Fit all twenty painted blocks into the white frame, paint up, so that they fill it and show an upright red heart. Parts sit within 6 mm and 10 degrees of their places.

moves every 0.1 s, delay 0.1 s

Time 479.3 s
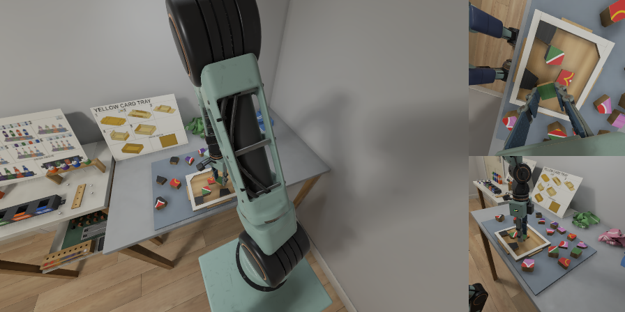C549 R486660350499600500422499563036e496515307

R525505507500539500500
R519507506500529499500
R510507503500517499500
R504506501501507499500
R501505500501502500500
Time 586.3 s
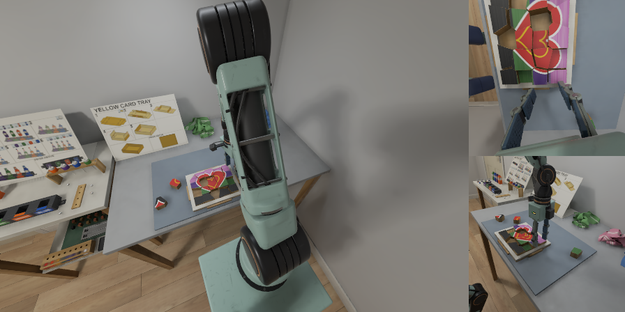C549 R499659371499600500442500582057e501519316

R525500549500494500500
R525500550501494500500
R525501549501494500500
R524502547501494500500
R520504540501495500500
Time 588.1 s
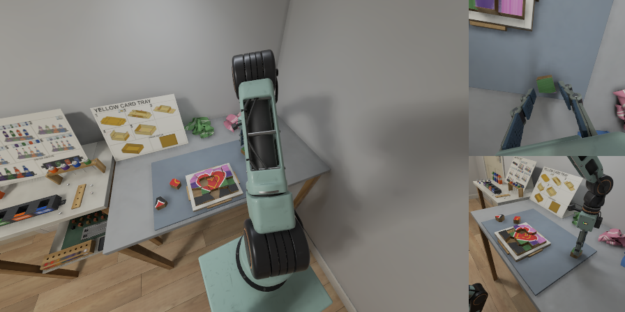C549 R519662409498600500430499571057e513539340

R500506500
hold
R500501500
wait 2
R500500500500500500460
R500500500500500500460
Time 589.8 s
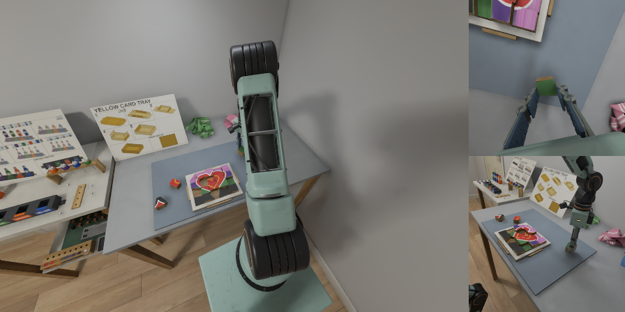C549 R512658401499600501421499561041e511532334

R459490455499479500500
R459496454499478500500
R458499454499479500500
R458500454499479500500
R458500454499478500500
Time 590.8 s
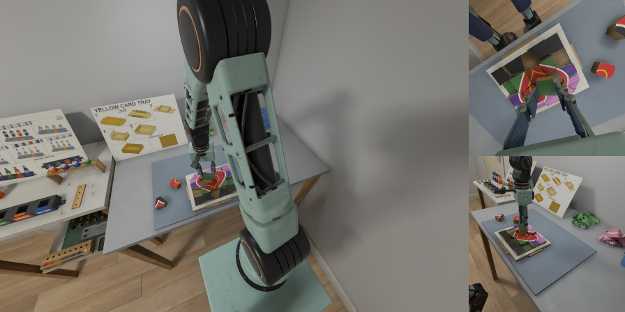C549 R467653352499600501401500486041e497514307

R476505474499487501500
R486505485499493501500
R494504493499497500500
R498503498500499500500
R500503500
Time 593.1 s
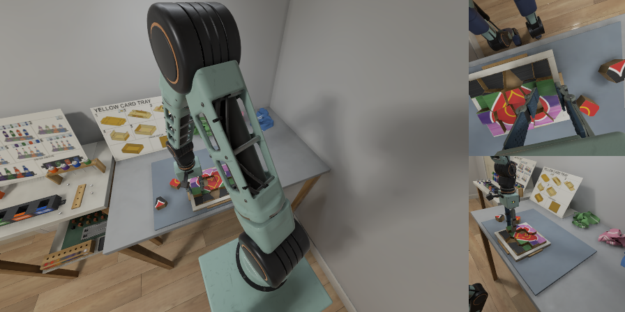C549 R457663340499600500406499466041e489518308

hold
R500501500500501500510
hold
hold
hold
R500500500
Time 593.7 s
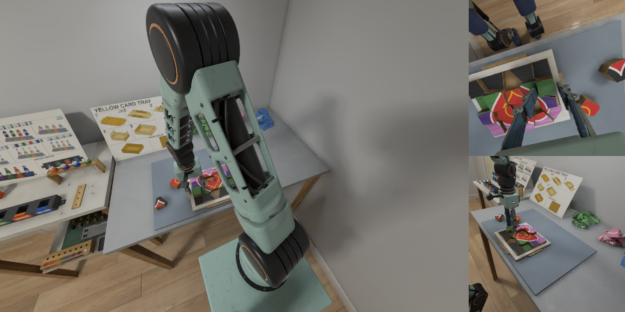C549 R456663340499600500406499467051e489518308

R500496500
R499492500
R499490500500499500500
R496490502500497500503
R485494506500488500500
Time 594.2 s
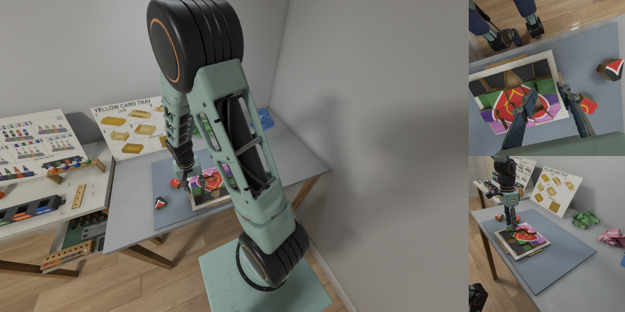C549 R456659340499600500406500465051e491516306

R471498510500479500500
R459501515500470500500
R453501517500465500500
R456502516500468500500
R462504514500473500500
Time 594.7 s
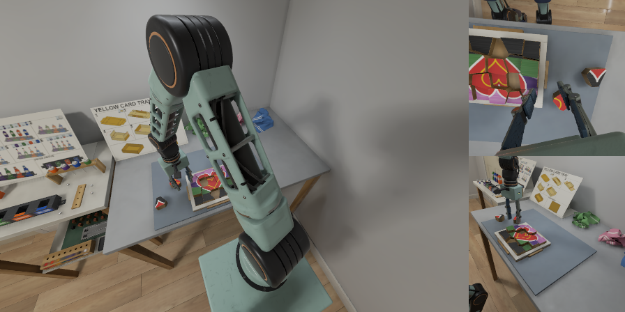C549 R440658346500600500429500430054e486522312

R476505509500482501500
R488504504500491501500
R496503501
R498503500501499501500
hold
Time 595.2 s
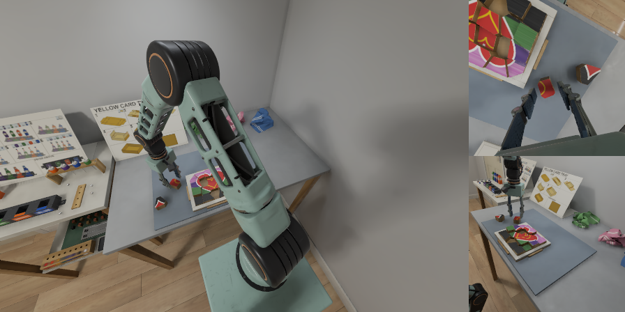C549 R428660350500600499452499412054e481529318

R501501500500500500500
hold
R500500500
hold
hold
hold
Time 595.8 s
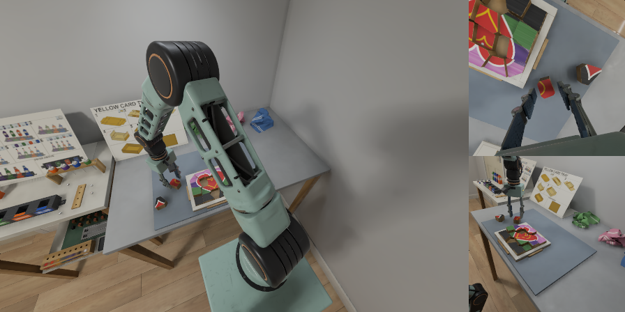C549 R428661350499600500453499412054e481529318

R499506501
R499510502500499500500
R499510502
R500506501
hold
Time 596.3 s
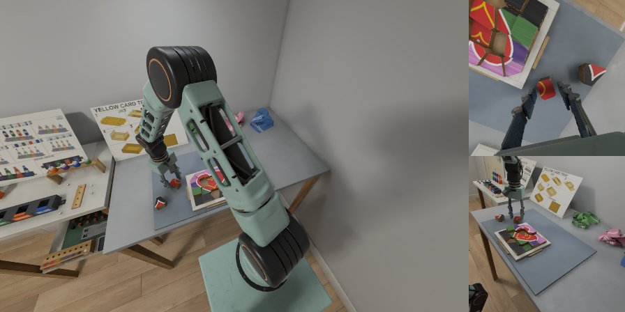C549 R428664351499600500453499411054e479531319

hold
hold
R500500500500500500460
R500500500500500500460
R500500500500500500460
R500500500500500500460
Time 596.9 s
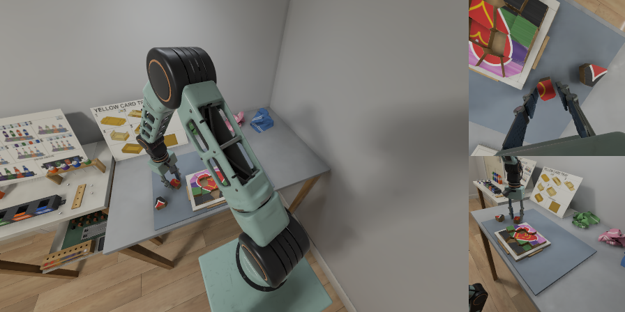C549 R428665351499600500453499412041e479532320

R500500500500500500463
hold
hold
hold
R503497500500502500500
R509491500500505500500
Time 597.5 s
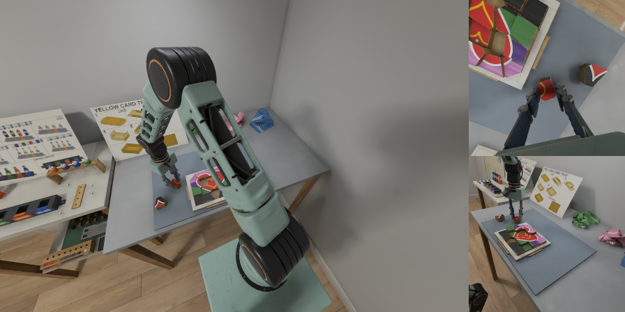C549 R428665351499600500453499412035e479532320

R521483501500512500500
R536477501500520500500
R547477501500526500500
R552483501499529500500
R550491501499528499500
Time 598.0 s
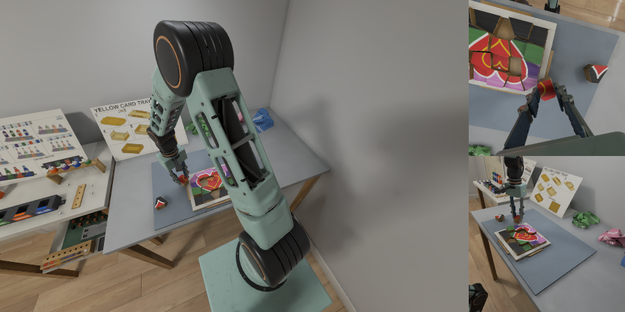C549 R442656351499600501431500428035e488522314

R542498501499524499500
R532501500500518499500
R519501500500510499500
R507501500500504499500
R502502500
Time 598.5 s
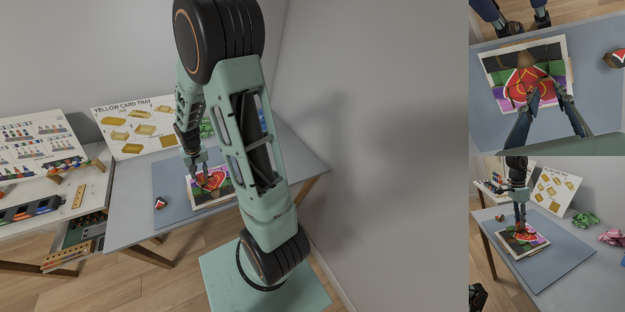C549 R462654351499600500408499460035e497516309

R500502500500500500500
hold
hold
hold
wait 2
R502500500500496500500
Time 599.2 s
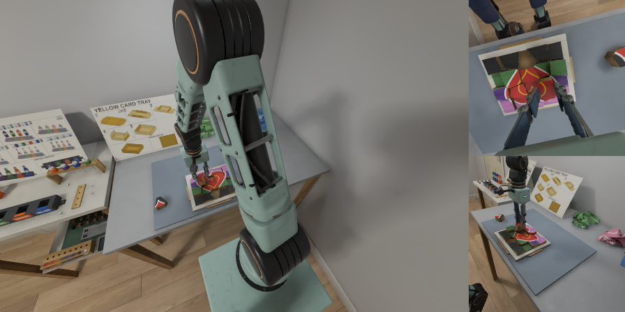C549 R463655351499600500408499461035e497516309

R503500500500493500500
hold
R500501500
R500503500
R500505501
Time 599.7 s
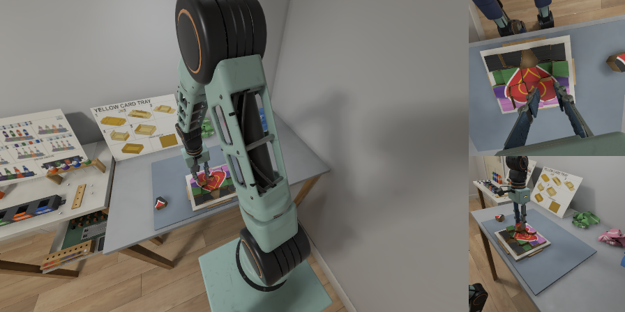C549 R463655351499600500411499455035e497516310

R501506502
R501507502
R501508501
R500508501
R499510500
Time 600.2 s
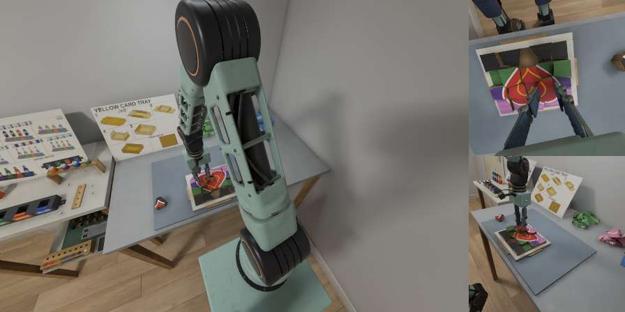C549 R464659352499600500411499455035e496518312

R500511499
R500508499
R500504499
hold
hold
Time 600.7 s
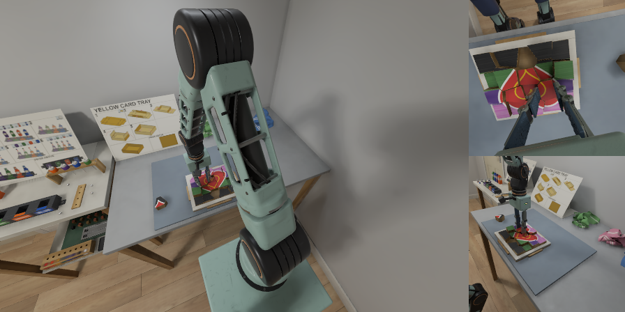C549 R463663352499600500411499455035e494520315

R500501500500499500510
R500501500500499500509
hold
hold
R500500500
R500496500
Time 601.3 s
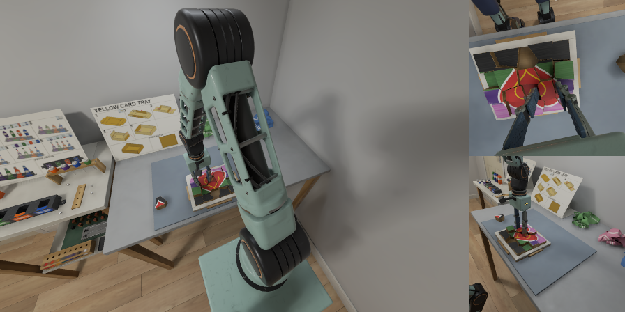C549 R464663352499600500411499454044e494520315

R500492500500501500500
R499490500
R496490498500503500519
R486493493500513500500
R474498486500524500500
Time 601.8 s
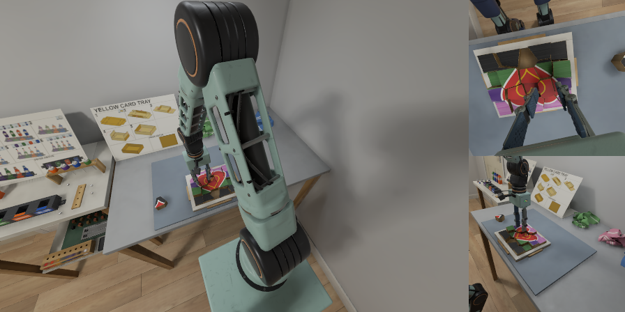C549 R463659351499600500410499457044e495518312

R462500480500535500500e474503486
R456501476500541500500e470504483
R452500473500545500500
R453500474500544500500
R452500474500545500500
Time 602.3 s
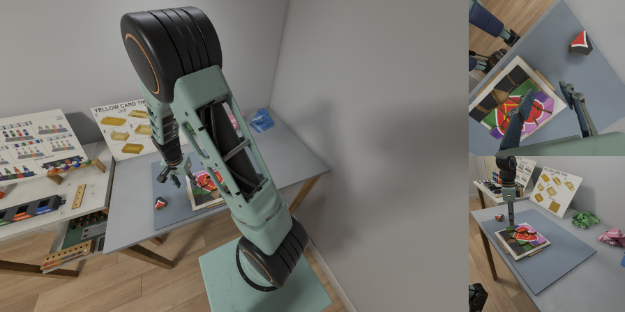C549 R443659340499600500402499520063e481519303

R454501475500543500500
R457502477500539501500
R466504481500532501500
R479504488500521501500
R489504494501510501500
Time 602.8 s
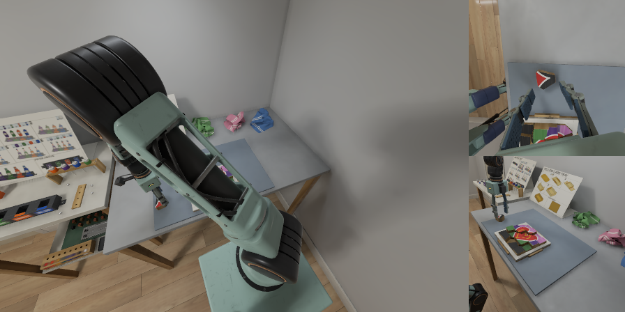C549 R420659327500600499443501582063e465525291

R496503498500504501500
R499503500500501500500
hold
R500501500
hold
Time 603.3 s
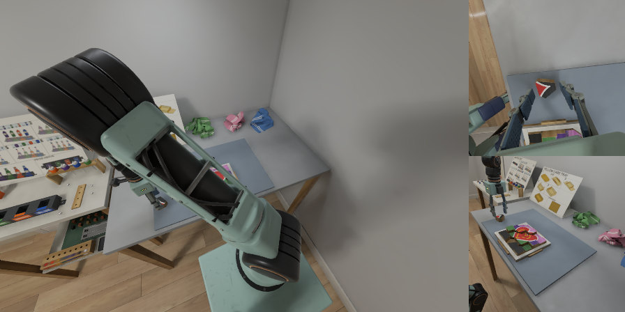C549 R417661326499600499451500587063e463527289

hold
hold
R501505500
R502510500
R501511500
R500507500
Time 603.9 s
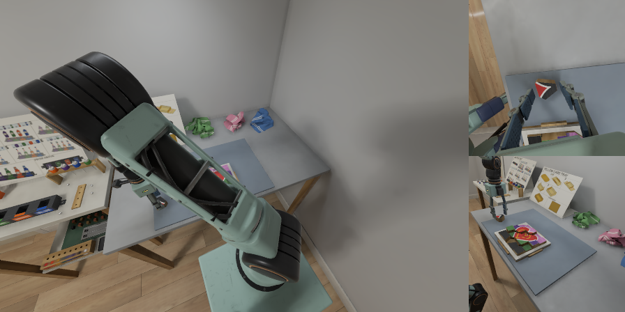C549 R417664326499600499451500587063e462528290

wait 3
R500500500500500500460
R500500500500500500460
R500500500500500500460
hold
hold
R500500500500500500460
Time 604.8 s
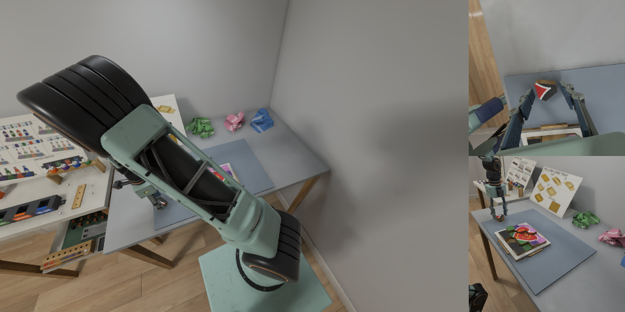C549 R417665326499600499451500587062e461529290

R500500500500500500460
R500500500500500500490
R500500500500500500490
R500500500500500500490
R502497501500497500500
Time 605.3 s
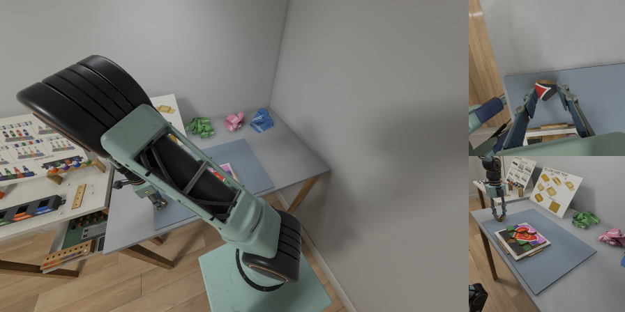C549 R417665326499600499451500587046e461529290

R506491501500492500500
R514483502500481500500
R524477504499467500500
R532478505499457500500
R535483506500453500500
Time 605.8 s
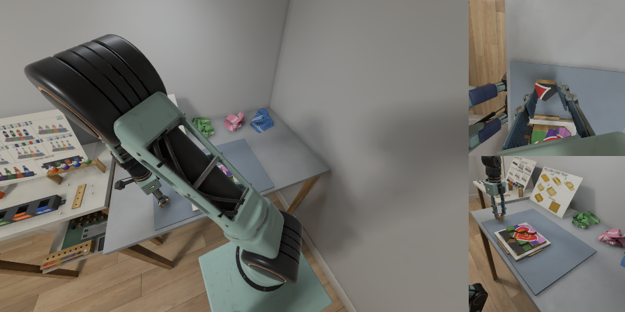C549 R423659327499600500428499569046e469523292

R535491505500452499500
R535496505500451499500
R535499506500452499500
R536500505500450499500
R536500505500451499500
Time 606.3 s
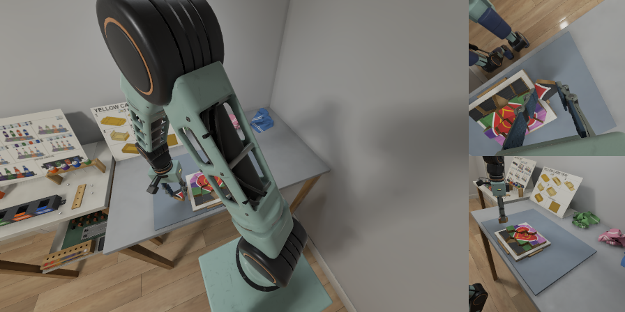C549 R442654330499600500401499485046e486515298

R536500506500451499500
R535500505499451500500
R535500505499451500500
R535500505500451499500
R534499505501452499500
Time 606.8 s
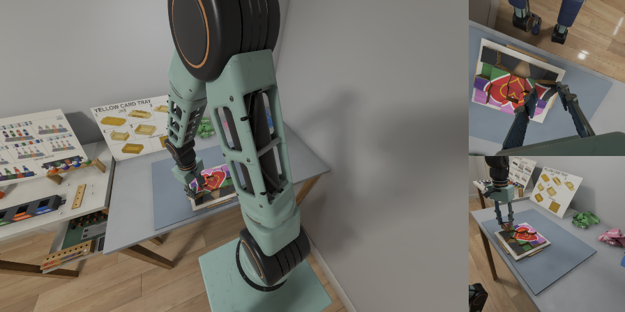C549 R462654333499600500454499411046e500511302

R532500505500455500500
R529501505500460500500
R521501503500471499500
R511501501500483499500
R505502501500493500500
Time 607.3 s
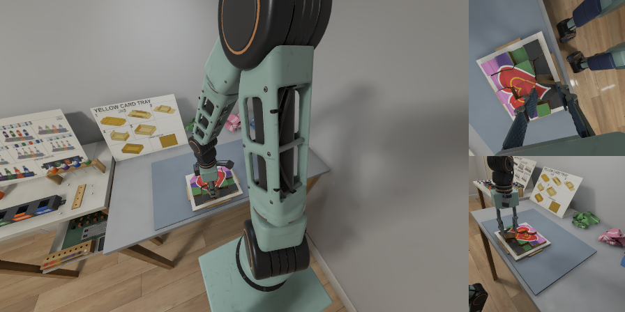C549 R478654336499600500528500404046e512510304

hold
R500501500500499500500
hold
hold
hold
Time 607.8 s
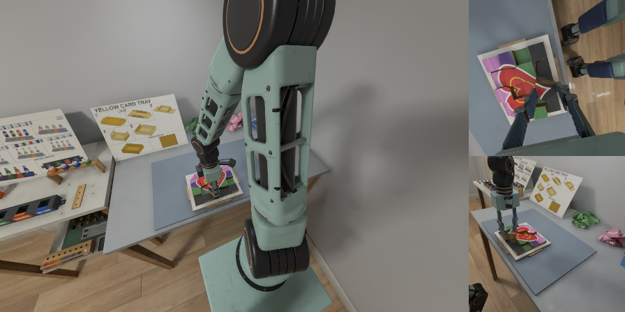C549 R479655336500600500535500406046e513510305

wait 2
R500501501
R500502501501501500500
R500503501
R501505500
R501506500
R501507500
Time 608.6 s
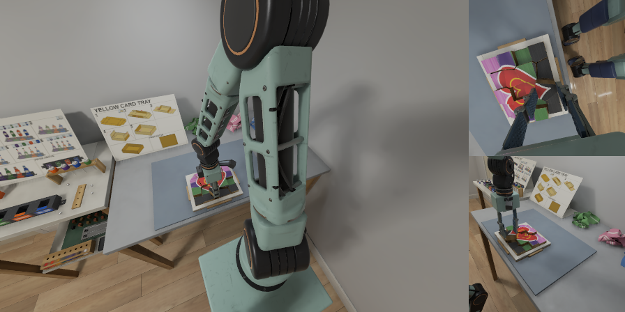C549 R480656336500600501534501406046e512511306

R500507500
R499508500
R499508501
R499507502
R500506501
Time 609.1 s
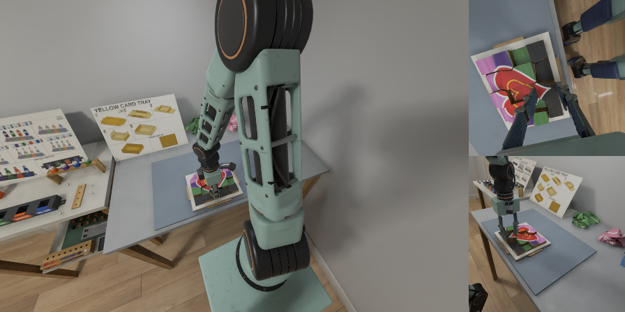C549 R479661336499600501534501406046e510513309

R501506499
R501505499
hold
R500501500
hold
hold
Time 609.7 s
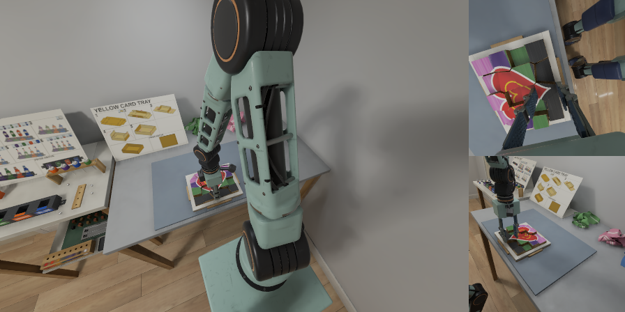C549 R479663336499600501534501406046e508514312

R500500500500499499510
R500500500500499500509
R500501500500500500500
hold
R499496500
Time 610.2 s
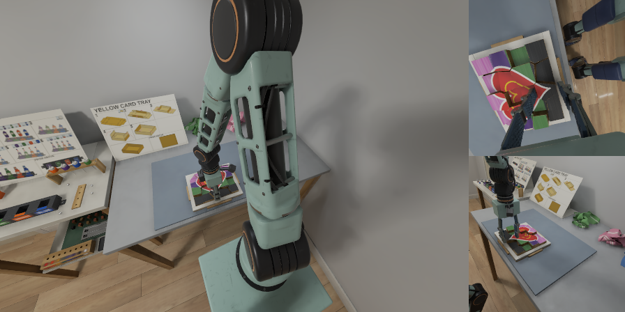C549 R479663336500600501535501406055e508514311

R499489500
R500479500
R500470499
R501464497499500501540
R502460495499500501540
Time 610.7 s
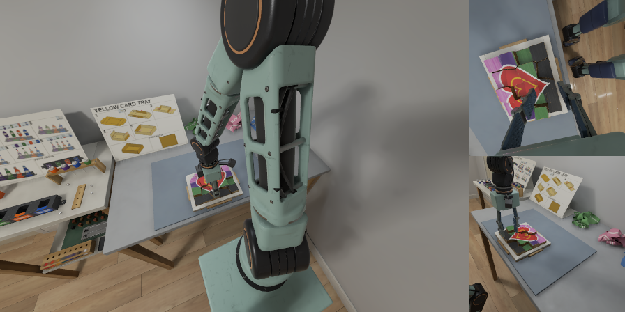C549 R479652336500600502535502406055e512510304

R503460492499500500540
R504463490499500500540
R504467490500500500540
R504473490500500500540
R503481492499500500530
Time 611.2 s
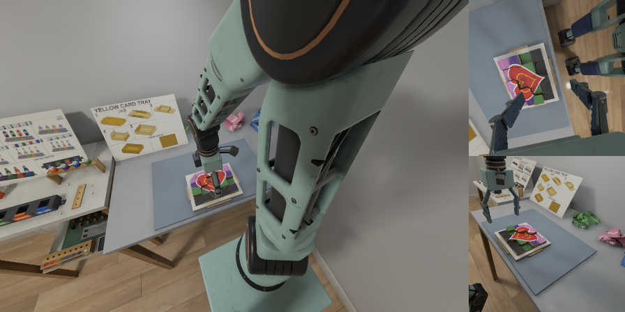C549 R482633331500600502535502406116e517503280

R503489496
R502494499
hold
hold
hold
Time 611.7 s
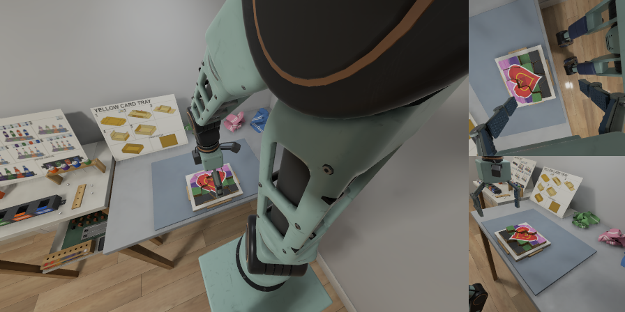C549 R483628329500600501535501406138e517502271

hold
hold
hold
hold
hold
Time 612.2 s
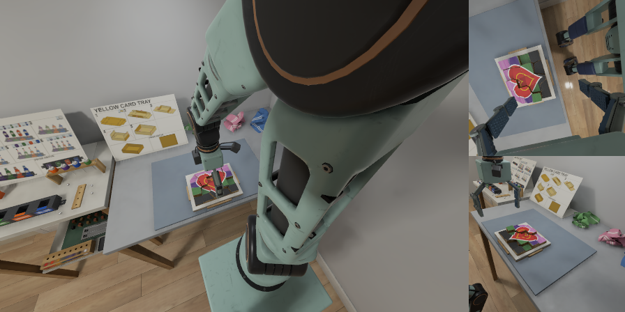C549 R483628329500600501535501406138e517502271

hold
hold
hold
hold
hold
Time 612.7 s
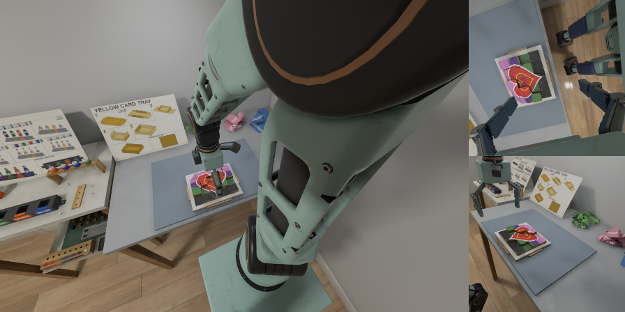C549 R483628329500600501535501406138e517502271

done
